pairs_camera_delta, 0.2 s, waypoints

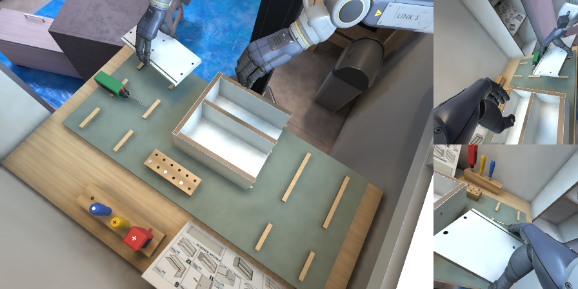R -187 -312 830, 9 44 89, -68 68 -27, 96, tips 15 -21 118, 21 111 122, 4 110 123, -12 110 120, -28 104 102. L 89 -178 623, -19 39 90, 95 -16 27, 33, tips 15 -23 124, 21 -71 125, 4 -71 126, -12 -72 121, -28 -74 109. Base. Camera 840, 7 -35 -93

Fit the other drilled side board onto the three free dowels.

R: position x=+11 y=+0 z=-32 rotation rx=+1.0 ry=+4.9 rz=+1.2 thumb thumb_x=-3 thumb_y=+9 thumb_z=+2 index index_x=+0 index_y=-16 index_z=+5 middle middle_x=+1 middle_y=-8 middle_z=+1 ring ring_x=+0 ring_y=-7 ring_z=+2 little little_x=+0 little_y=+0 little_z=+0 | L: position x=+0 y=-25 z=-15 rotation rx=-0.1 ry=+3.4 rz=+7.3 grip=+1 thumb thumb_x=+0 thumb_y=+0 thumb_z=+0 index index_x=+0 index_y=+0 index_z=+0 middle middle_x=+0 middle_y=+0 middle_z=-1 ring ring_x=+0 ring_y=+0 ring_z=+0 little little_x=+0 little_y=+0 little_z=+0 | base forward=+0 left=+0 turn_left=+0.0
